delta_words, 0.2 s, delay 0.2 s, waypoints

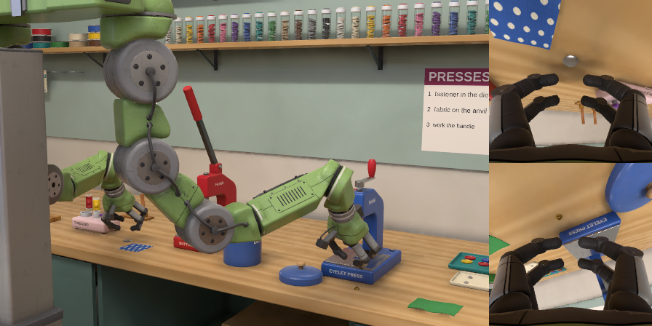R 267 433 1424, 30 82 49, -63 -21 74, 21, tips 18 -19 131, 18 18 131, -18 18 131, -18 -18 131. L -359 465 1853, 13 83 54, -98 1 22, 32, tips 18 24 130, 18 -24 131, -18 -24 131, -18 24 131. Camera 511, 0 14 99, 100 0 0

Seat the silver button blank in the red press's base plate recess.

R right 10 down 34 tipnear 3 ccw 14 tipright 13 open 1t500500500i500501500m500501500r500499500 L right 1 down 3 cw 1 close 1i500500500m500500500r500501500
